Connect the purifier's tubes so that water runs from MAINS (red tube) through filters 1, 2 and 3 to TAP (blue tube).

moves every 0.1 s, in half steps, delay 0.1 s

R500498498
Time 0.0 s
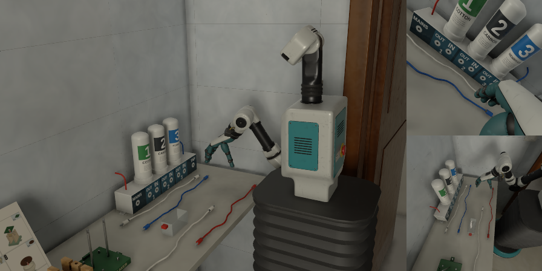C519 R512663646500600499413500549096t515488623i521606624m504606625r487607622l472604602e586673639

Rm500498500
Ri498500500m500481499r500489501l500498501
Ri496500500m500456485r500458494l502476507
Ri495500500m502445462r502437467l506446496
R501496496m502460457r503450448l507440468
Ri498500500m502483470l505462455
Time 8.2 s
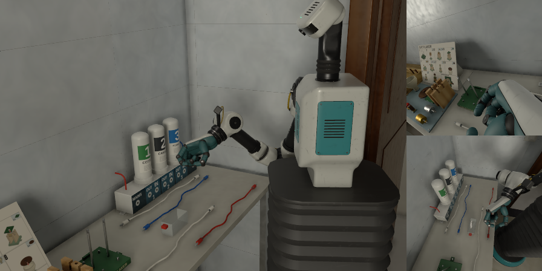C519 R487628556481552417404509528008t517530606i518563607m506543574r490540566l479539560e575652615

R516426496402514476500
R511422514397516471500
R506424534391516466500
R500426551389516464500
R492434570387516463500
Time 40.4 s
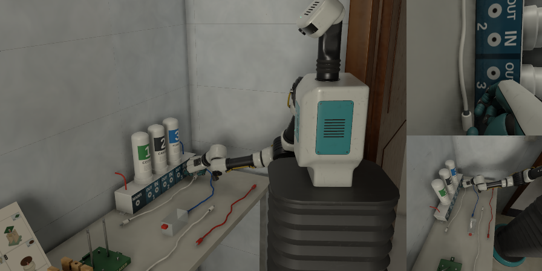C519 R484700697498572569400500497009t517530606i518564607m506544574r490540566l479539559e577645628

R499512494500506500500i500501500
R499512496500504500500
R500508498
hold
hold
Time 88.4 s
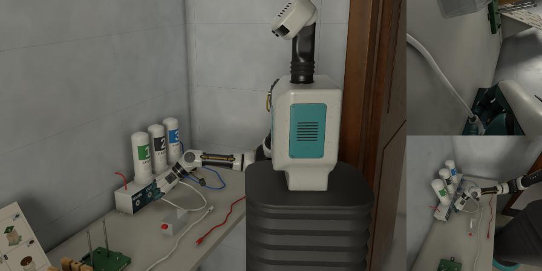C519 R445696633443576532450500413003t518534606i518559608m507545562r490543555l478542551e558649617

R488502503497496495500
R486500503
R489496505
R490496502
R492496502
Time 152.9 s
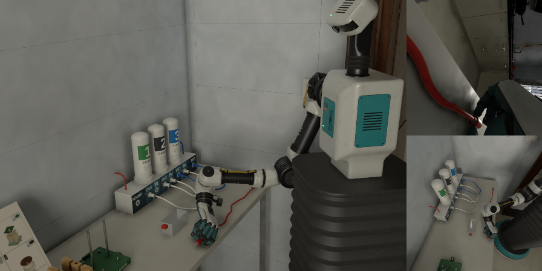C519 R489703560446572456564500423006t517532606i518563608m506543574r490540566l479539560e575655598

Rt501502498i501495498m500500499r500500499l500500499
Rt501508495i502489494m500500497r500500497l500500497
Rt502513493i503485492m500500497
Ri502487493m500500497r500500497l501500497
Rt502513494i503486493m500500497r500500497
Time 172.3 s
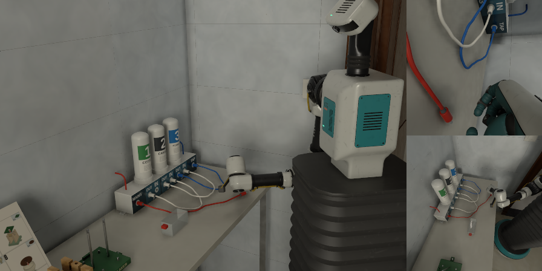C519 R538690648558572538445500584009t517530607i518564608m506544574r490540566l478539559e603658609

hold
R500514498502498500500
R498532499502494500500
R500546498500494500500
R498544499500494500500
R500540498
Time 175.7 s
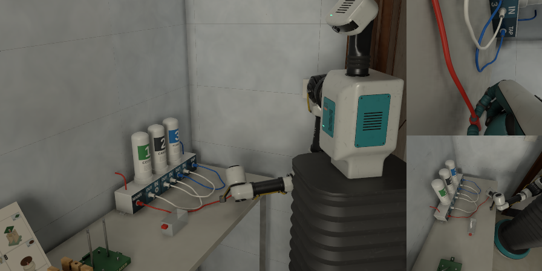C519 R538696649559569543442500581003t517534606i518560608m507545563r490542556l478542551e603659606

R478398503514486482500
R463424507513474485500t500506497
R451456511508464492500t500508496i500492496
R445480513505460495500t501509495i501490495
R445494513502458500500t500508496i501491495
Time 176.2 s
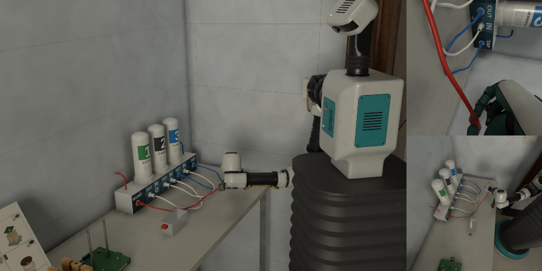C519 R531677650559557557430500572003t518534606i519560607m507545562r490543556l478542551e598659607

R444500513500458500500t500507497i501493496r500501500
R445502513500458500500t501508496i502492496
R445500513500458500500t501507497
R445500513500456500500t501508496
R443500511500458502500t501510495i501490494
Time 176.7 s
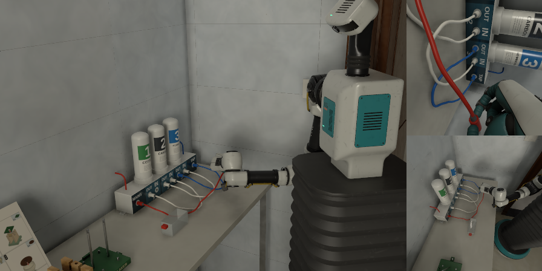C519 R518676655538555574411500545003t518534606i519559608m507545562r490543556l478542551e599658610

R441500510500458502500t501511494i501489493
R438500506499458502500t501513494i502487493
R433498503498458500500t502515493i503486492
R428498500498458500500t502515492i503485491
R423496497498458500500t502516491i503484490
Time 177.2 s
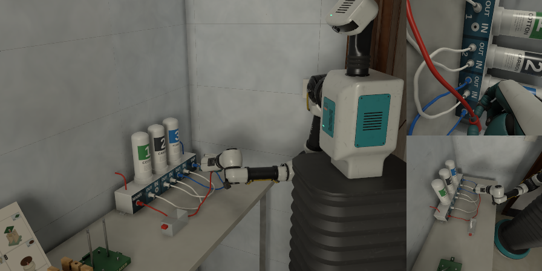C519 R502677658510556582401500513003t517534606i518559608m507545562r490543556l478542551e599656617

R423496495498458500500
R422496493498458500500
R422496493498458500500
R424498491498458500500
R429496488498458500500
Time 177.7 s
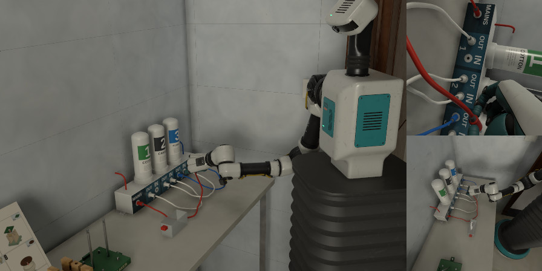C519 R483677657483557580402500479003t517534606i520559608m507545562r490543556l478542551e593654623

R439496483496458501500
R450496479496458501500
R459496475498458500500
R466496469498458500500
R471496466498456499500
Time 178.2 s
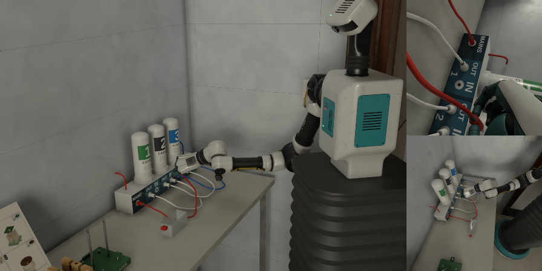C519 R468677653458558569415500448002t516535605i520559608m507545562r490543556l478542551e587652627

R473496465498458499500
R473500465498458499500
R474504467498460499500
R475516471495462495500t504515493
R474532477493468489500
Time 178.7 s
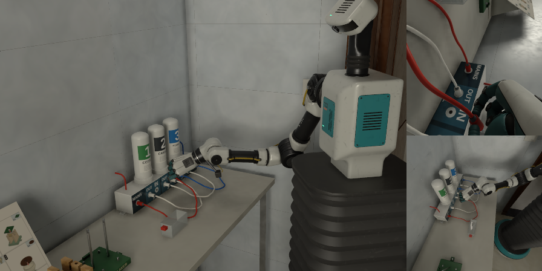C519 R460678645438560551436499423002t516535605i520559608m507545562r490543556l478542551e583649631

R476548487491476486500
R480556494488486484500
R482556502488494484500
R483550506490500484500
R481538508493500487500
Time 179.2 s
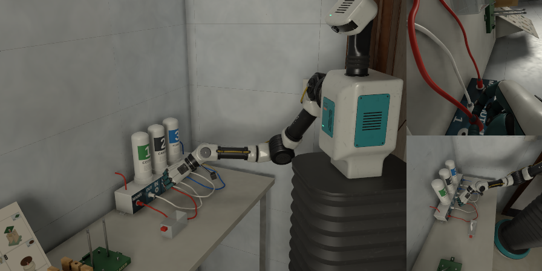C519 R455689642437569535450499413002t517535606i520559608m507545562r490543556l478542551e573645631

R481524508495500489500
R487510507496500493500t504513494i501486491
R495502503t504509496i500489493
Rt503506498i500492496
Ri501493496
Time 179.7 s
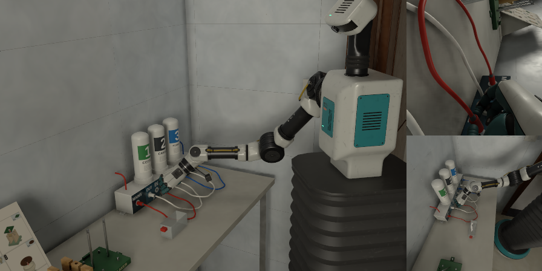C519 R451696644442575532450499413003t519534606i518559608m507545562r490543556l478542551e564641629

Rt500507497
hold
hold
hold
R503494497
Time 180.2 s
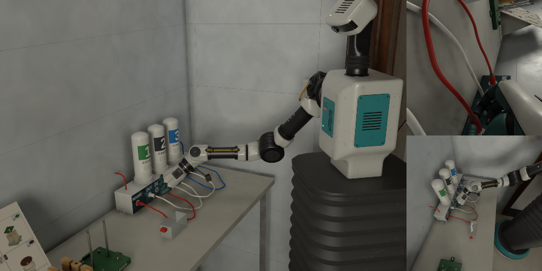C519 R451696644443575532450499413003t519534607i518559608m507545562r490543556l478542551e564641629

hold
hold
hold
R500498498499490496500
R496500499496482493500
R490498502497482495500
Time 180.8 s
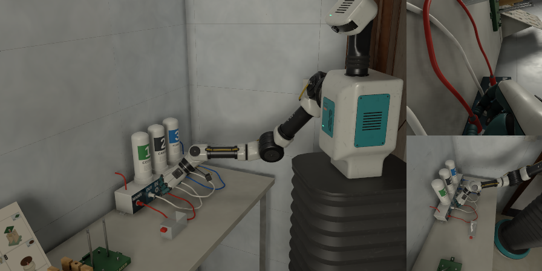C519 R451696644443576530453499412003t519534607i518559608m507545562r490543556l478542551e563641629

R489496505t500507497
R491496504
R493494504t499507497
R494494501
R496494501
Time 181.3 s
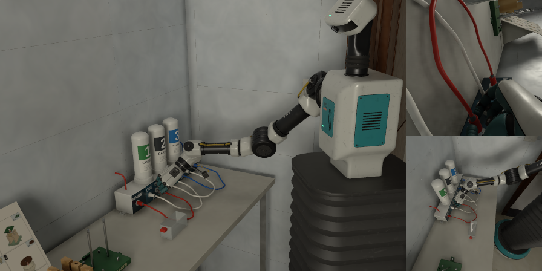C519 R448696645442578525459499409003t519534607i518559608m507545562r490543556l478542551e557636630

R498494500
R498494500t500508496i502492495
R498492500t500510495i502490494
Rt500512495i502489494
Rt500513494i502488493
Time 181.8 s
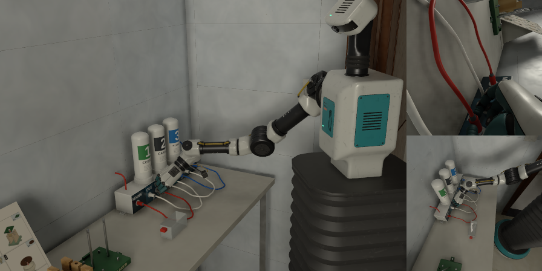C519 R448696646442578525459499409003t519534606i518559607m507545562r490543556l478542551e555635629

R500492500t500515493i503486492
Rt500516491i503485490
hold
hold
hold
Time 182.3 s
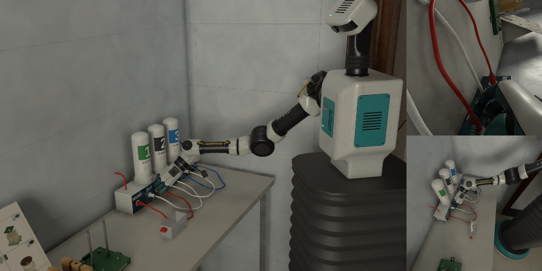C519 R448696646442578525458499409003t519534606i520558607m507545562r490543556l478542551e555635629

R495492497t500518490i502483489
R493490497t501520489i503482488
R490490500i503481487
R489490505
R487490507t500520488
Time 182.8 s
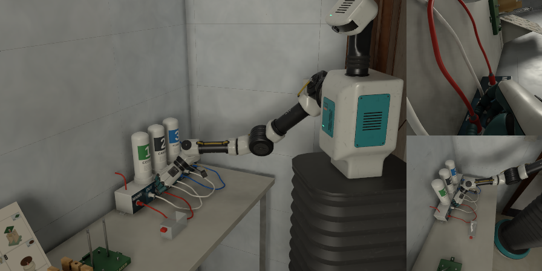C519 R447696646443578525459499409002t520535606i518558607m507545562r490543556l478542551e554634629

R488488509
hold
hold
hold
hold
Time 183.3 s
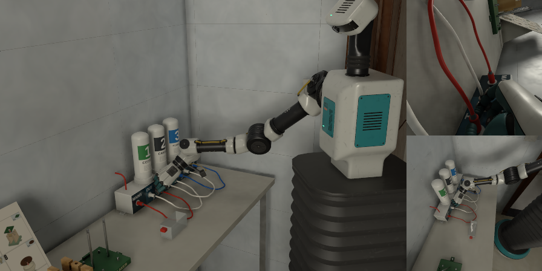C519 R446696646443578525459499409002t521535606i518558607m507545562r490543556l478542551e551632629

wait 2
R499490502t498512494i502488493
R500492500t500502499i501497499
R501492498t500498500i500501500
Rt500496500i499504500
Rt500497500
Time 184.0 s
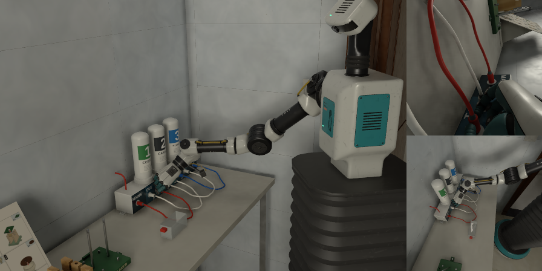C519 R446695646442578525459499409005t521533607i518559607m507545562r490543556l478542551e552633629

R505496497500502500500i500502500
R522498491500510502500
R538500485501518504500
R536500486501516504500
Rt499500500i500501500m500499504r500498503l500499503
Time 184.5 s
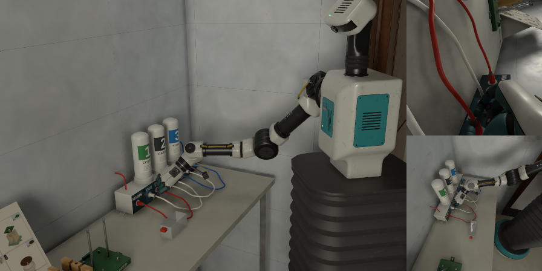C519 R450696645443577530452498412009t521530607i518562607m507545562r490543556l478542551e559638629

Rt497500500m500498507r500499503
Rm500499508r500498506l501498506
Ri500501500m500500506r500499503l500499503
Rt499500500m500500505l500500503
Rt499505500i500496501r500499505l501499504
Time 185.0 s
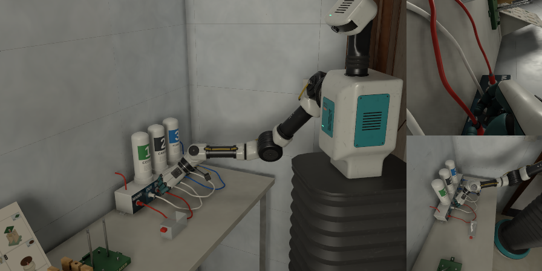C519 R450696645443576531450498413008t519530607i518564607m507543571r490541561l478540556e562640629

hold
Ri500495500
Rt500502500i501496500
hold
Rt500501500
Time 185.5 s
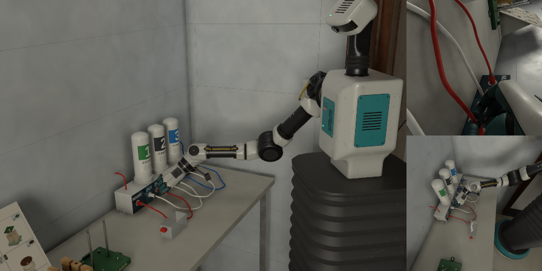C519 R451696645443576531451498413000t518535607i519558608m507543574r490540566l479539560e562640629

Rt500499499i500497499l500500499
R501494498t501505497i501493496m500500498r500500498l500500498
Rt500501499i500497499m499500500r500500499l500500499
Rt500506498i501494497m500500498r500501498l500501498
Rt500506497m500500497r500500497l501500497
Rt500505498l501501497
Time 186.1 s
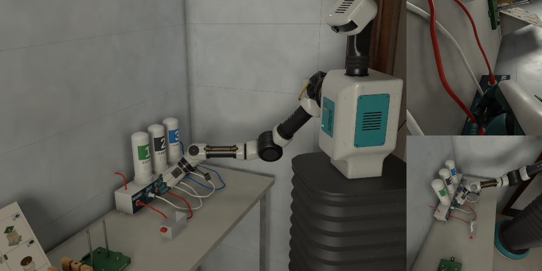C519 R450696645443577531451498413000t518536606i519555608m506543573r490540565l479539558e562640629

Rt500504499i501496498m500500497r500500497
R502496500t500503499m500500497r500500497l500500498
R500496500t500502499i500497498m500500497l500500498
Rm500501498r499501499l500501499
R498494500i500497499m500501500
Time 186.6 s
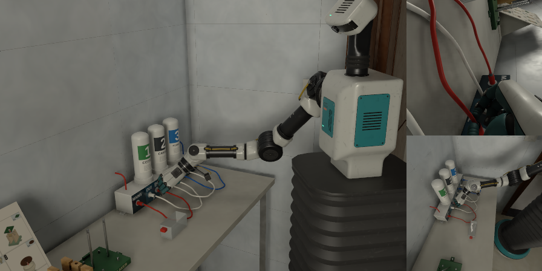C519 R451696645443577531451498413000t518536606i519555608m506543568r490540560l479540554e562640629

R495494503t500501500m500500502r500501501l500500501
R491492504i501498499r500500502l500499502
R487490507i500498499m500500503
R485488508r500500502l500500502
R482488512m500500502
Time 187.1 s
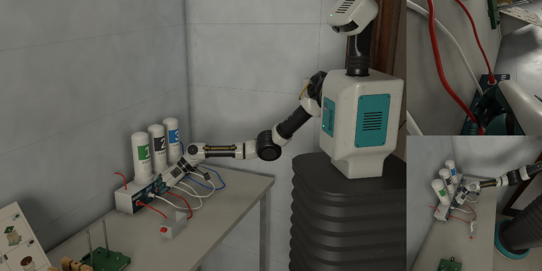C519 R450695645443577530451498413000t518536606i519555608m507544569r490541562l478540556e561639629

R478484513t499503499i500497499
R477484516502502501500t500505499i501495499m500500498r500500498l501500499
R477484516t499507498i501493498m500500497r500500497l501501498
R477486518t499509497i501491497m500500497
R477488516t499510496m500500497r500500497l500500498
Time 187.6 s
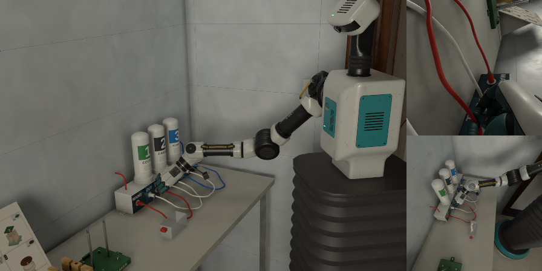C519 R449695645444577530451498413000t520535606i519555607m507544569r490541561l479540556e558638628

R477486518m500500497l500500498
Ri502491497m500500497r500501497
Rm500501497l500501498
Rl500501498
Rt498510496i500490496r499501499
